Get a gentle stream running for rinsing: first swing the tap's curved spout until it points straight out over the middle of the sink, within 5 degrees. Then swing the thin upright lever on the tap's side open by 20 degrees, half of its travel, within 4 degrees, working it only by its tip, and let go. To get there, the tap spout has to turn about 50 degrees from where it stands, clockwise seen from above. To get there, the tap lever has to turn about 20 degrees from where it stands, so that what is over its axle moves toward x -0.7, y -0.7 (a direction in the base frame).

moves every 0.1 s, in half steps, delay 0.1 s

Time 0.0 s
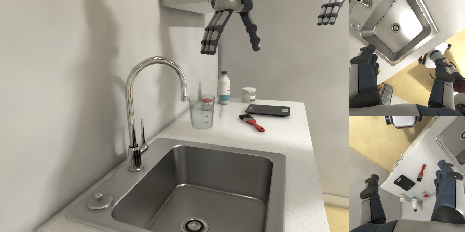C519 R647495485500600500407500463126t500425645i523574647m500574647r477574647e724444466 L539511424500600500593500537126t500576645i523426647m500426647r477426647e616437414

hold
Le498492486
Le491480462
Le485474445
L500500500t500497500i500504500m500504500r500504500e484476443
L499506507504496503500t500488500i500512500m500512500r500512500e492486464
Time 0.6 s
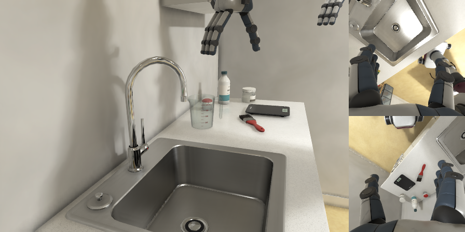C519 R647495485500600500407500463126t500425645i523574647m500574647r477574647e724444467 L539511424500600500593500537126t500576645i523426647m500426647r477426647e614433407

L496516515506492508500t500488500i500512500m500512500r500512500
L493526528510488513500t500490500i500511500m500511500r500511500
L492534535515484517500t500493500i500511500m500511500r500511500
L489538538518480520500t500494500i500511500m500511500r500511500
L489538536521478521500t500494500i500511500m500511500r500511500
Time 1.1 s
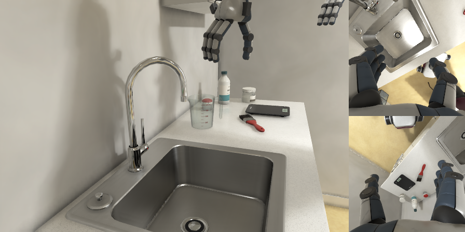C519 R647495485500600500407500463126t500425645i523574647m500574647r477574647e724444466 L537517430489599509588505546099t500561646i523445647m500445647r477445647e615432404

L489538536522478523500t500493499i500511500m500511500r500511500
L490536534520478524500t500492499i500511500m500511500r500511500
L489534532519478522500t500491500i500504500m500504500r500504500
L488532530521478521500t500490500i500505500m500505500r500505500
L488530530522478523500t500490500
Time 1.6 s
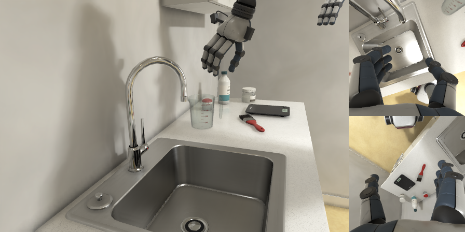C519 R647495485500600500407500463126t500425645i523574647m500574647r477574647e724444466 L534527440468592522575511565075t500551645i523458647m500458647r477458647e618432407

L488528526520478524500t500499500i500501500m500501500r500501500
L489526523519478522500t500491499i500507499m500507499r500507499
L488524521519478522500t500496500i500501500m500501500r500501500
L487522519519478522500
L486520518519478522500t500498500i500498500m500498500r500498500
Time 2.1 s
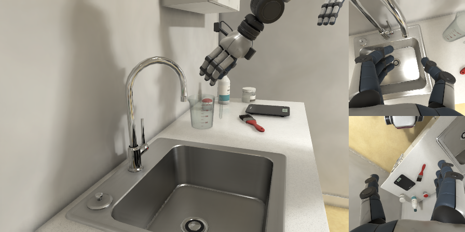C519 R647495485500600500407500463126t500425645i523574647m500574647r477574647e724444466 L531533446447580529560511579061t500542645i523463646m500463646r477463646e613432403

L485518516520478524500t500499500e425512463
L486516513520478524500e430520478
L486512513519478522500
L487510510518480520500
L490508507515484517500
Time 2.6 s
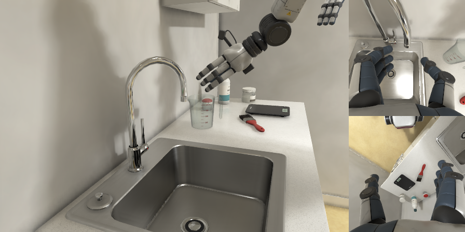C519 R647495485500600500407500463126t500425645i523574647m500574647r477574647e724444467 L527537450426561529539504592062t500541645i523461647m500461647r477461647e596435397

L493504503512490512500
L496502502507494506500
hold
hold
L485508505t500497500i500503500m500503500r500503500
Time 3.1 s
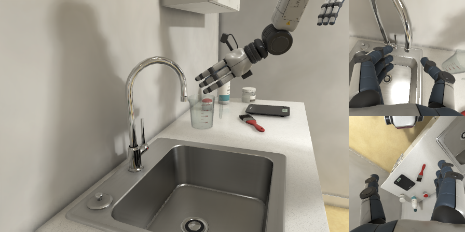C519 R647495485500600500407500463126t500425645i523574647m500574647r477574647e724444466 L525538451420553527532500595062t500541645i523461647m500461647r477461647e591439400

L467516514t500488500i500511500m500511500r500511500
L448526520t500493499i500504500m500504500r500504500
L440532522t500498500i500502500m500502500r500502500
L445532520t500498500i500501500m500501500r500501500
L456528514t500487498i500507499m500507499r500507499
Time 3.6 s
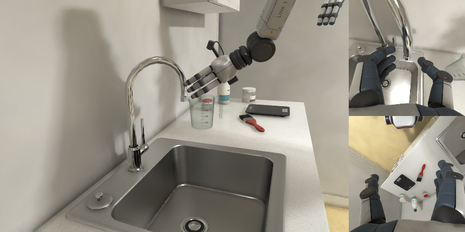C519 R647495485500600500407500463126t500425645i523574647m500574647r477574647e724444466 L516543455420553527532500595049t500534645i523467647m500467647r477467647e585445404

L466520512t500497500i500503500m500503500r500503500
L475516508t500492498i500504499m500504499r500504499
L487508504t500502500i500501500m500501500r500501500
hold
Lt500503501
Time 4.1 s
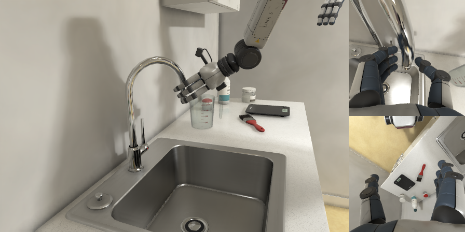C519 R647495485500600500407500463126t500425645i523574647m500574647r477574647e724444466 L507548458420553527532500595038t500528644i523472646m500472646r477472646e579451406

hold
Lt500497501i500503501m500503501r500503501
Lt500489500i500511500m500511500r500511500
Lt500488500i500512500m500512500r500512500
Lt500497500i500501500m500501500r500501500
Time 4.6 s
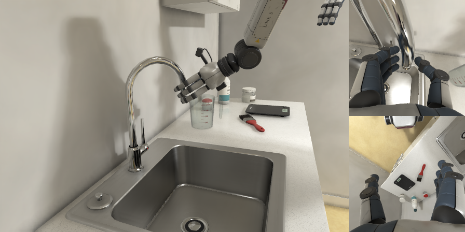C519 R647495485500600500407500463126t500425645i523574647m500574647r477574647e724444466 L507548458420553527532500595029t500524645i523478647m500478647r477478647e579451406

Lt500493498i500503499m500503499r500503499
Lt500489496i500505498m500505498r500505498
Lt500487495i500508498m500508498r500508498
hold
L501500497
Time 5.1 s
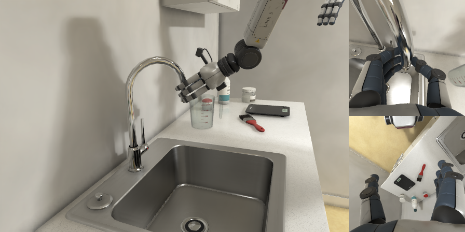C519 R647495485500600500407500463126t500425645i523574647m500574647r477574647e724444466 L507548458420553527532500595018t500517644i523485645m500482646r477483646e579451406

L506500488m500507498
L511500477
L515500462500498500500
L518500449500496500500t500491497r500506498
L517500439500494500500
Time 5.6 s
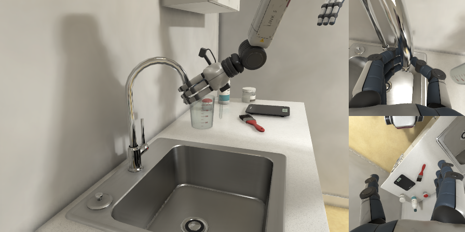C519 R647495485500600500407500463126t500425645i523574647m500574647r477574647e724444467 L510548452420553527531500595017t500517643i523488645m500482646r477482646e579449403

L515500433
L511500430500496500500
L506500429500494500500i500501500m500508498r500508498
L501500428500494500500
L496500431500494500500
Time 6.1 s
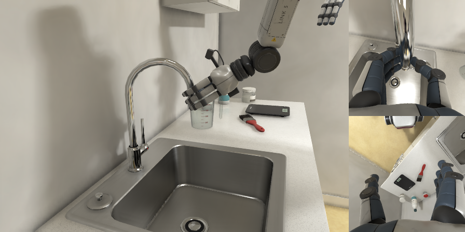C519 R647495485500600500407500463126t500425645i523574647m500574647r477574647e724444467 L512548436419553524528500596017t500516643i523488645m500482647r477481646e576446391

L491500434
L487500440500496500500
L488500452500496500500t500492498m500509496r500509497e501496479
L492500469500496500500e505496497
L495500485e504496503
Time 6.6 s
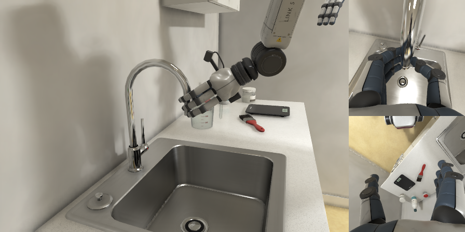C519 R647495485500600500407500463126t500425645i523574647m500574647r477574647e724444467 L509548420418553521525500597017t500516643i523488645m500481647r477482646e574445380

Le502498504
hold
Lm500509497r500506498
L502500499t500493498m500507498r500505499
Lt500498500m500502500r500502500
Lt500501500i500499500m500499500r500499500
L504500498t500502500i500498500m500498500r500498500e503498507
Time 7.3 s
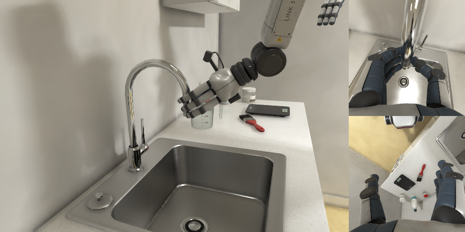C519 R647495485500600500407500463126t500425645i523574647m500574647r477574647e724444466 L508548418418553520524501597019t500518644i523488645m500481647r477483647e575444380

L508500498t500503499i500496500m500497499r500497499e510494515
L519500498t500504500i500495500m500496500r500496500e517490525
L536500501t500512500i500485501m500491500r500490500e518490524
L558498515500498500500t500510501i500484501e523488529
L573500532i500486500r500493500e528490544
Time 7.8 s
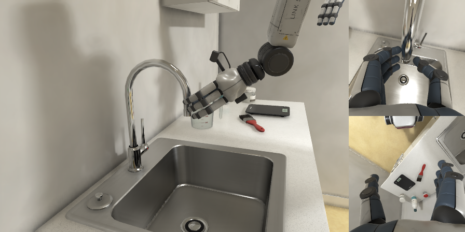C519 R647495485500600500407500463126t500425645i523574647m500574647r477574647e724444466 L514548418418553520524500597033t500525644i523476646m500474647r477475646e578443384

L558502561500496500500t500504500i500496500
L532506586500494500500t500502500i500501500
L492510595500494500500
L456514590500494500500
L428516572
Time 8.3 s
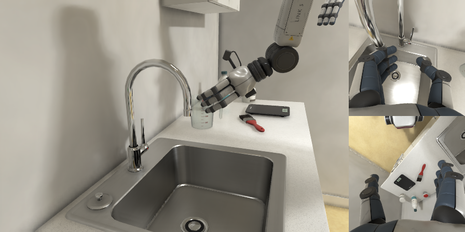C519 R647495485500600500407500463126t500425645i523574647m500574647r477574647e724443466 L522550436417553516519501598042t500531645i523470646m500471647r477471646e585443402

L414516557502496499500
L403518544
L400522532500498500500
L401526516500498500500
L408528506
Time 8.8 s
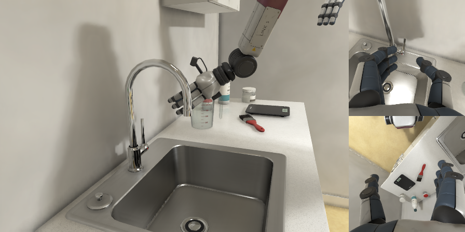C519 R647495485500600500407500463126t500425645i523574647m500574647r477574647e724443466 L502555450416553513516500599042t500531645i523470646m500471647r477471646e580455413

L426524498
L448518494
L473510495
hold
hold
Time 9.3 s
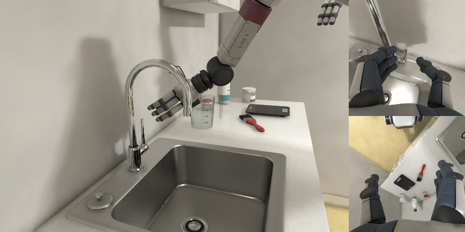C519 R647495485500600500407500463126t500425645i523574647m500574647r477574647e724443466 L485560451416553513515500599042t500531645i523470646m500471647r477471646e572465414

hold
L485508501t500492500i500508500m500506499r500508500
L466518503t500490500i500511500r500510500
L452528505t500495500i500506500m500505500r500505500
L447534505t500495500i500504500m500504500r500505500
L452530505i500503500m500504500e485548514
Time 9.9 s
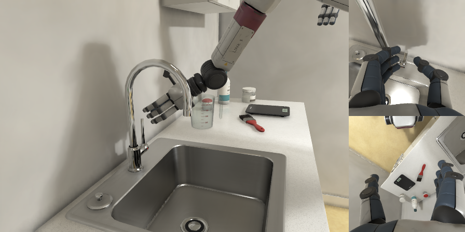C519 R647495485500600500407500463126t500425645i523574647m500574647r477574647e724443466 L479564451416553513516500599030t500524645i523478646m500476646r477478646e569471415

L462524505t500499500i500499500m500501500r500499500
L471518505t500496499i500502500m500502500r500501500
L479514503t500499500i500501500m500503500
L487506502t500496499m500501500r500502500
L496502500t500492498i500504499m500503499r500505499
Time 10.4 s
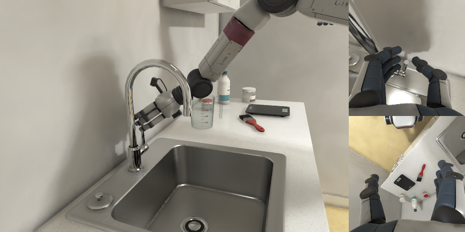C519 R647495485500600500407500463126t500425645i523574647m500574647r477574647e724443466 L469570453416553513515500599023t500520644i523480646m500479646r477480646e566481418

Lt500501500i500501500m500501500r500501500
Lt500503501
Lt500499502i500502501m500502501r500503501
Lt500497501i500504501m500504501
Lt500496500m500504500r500505500
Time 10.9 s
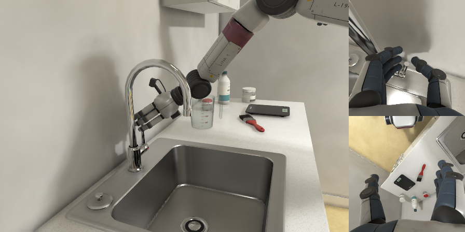C519 R647495485500600500407500463126t500425645i523574647m500574647r477574647e724443467 L469570453416553513516500599020t500519645i523482646m500481646r477482647e565482418

Lt500495500i500506500m500506500r500506500
Lt500495500i500506500m500506500r500501500
Lt500495500i500506500m500505500
Lt500495500i500506500m500506500r500500499
Lt500495500i500506500m500506500
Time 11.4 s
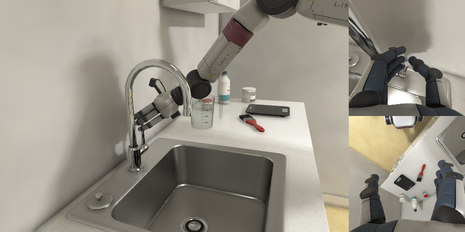C519 R647495485500600500407500463126t500425645i523574647m500574647r477574647e724443467 L469570453416553513516500599006t500512645i523490647m500489647r477485648e565482418

L502500499t500495500m500506500
L508500498t500497499i500502499m500501499r500504499
L513500496t500490494i500505497m500505497r500509497
L518500491t500481488i500510494m500510494r500514495
L522502490t500475484i500511494m500513493r500516494
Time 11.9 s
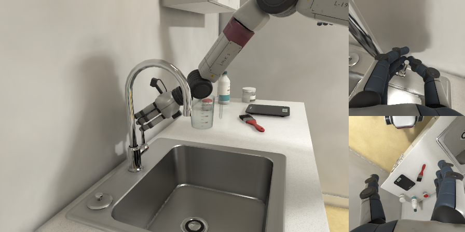C519 R647495485500600500407500463126t500425645i523574647m500574647r477574647e724443467 L470570453416553513516500599000t500509645i523496647m500493647r477485647e565481417

L525502488i500509495m500513493r500516493
L525502488m500510495r500518492
L523502489t500480488i500502499m500513494
L520502491t500481488
L514500493m500515493
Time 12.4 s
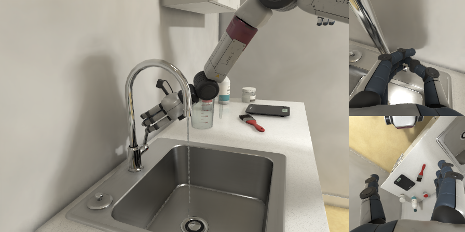C519 R646495485500600500407500463126t500425645i523574647m500574647r477574647e724443467 L475571450416553513516500599000t500503642i523508640m500493646r477487647e566478415

Lt500480487r500517493
Lr500516493
hold
Lt500484491m500513494r500512495
Lt500495497m500504498r500504498
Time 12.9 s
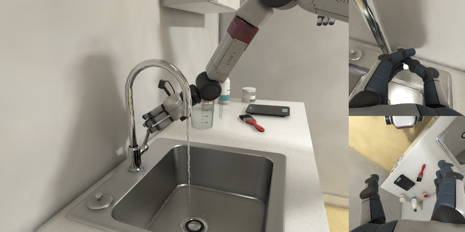C519 R646495485500600500407500463126t500425645i523574647m500574647r477574647e724443467 L476571450416553513516500599000t500503642i523508640m500492647r477488646e566477415

L505496497t500501500i500499500m500499500r500499500
L505494497t500502500i500498500m500498500r500498500
Lt500503500i500496501m500497500r500497500
L504496498t500503500i500495501m500496500r500496500
L504494498t500515501i500479505m500489500r500489500
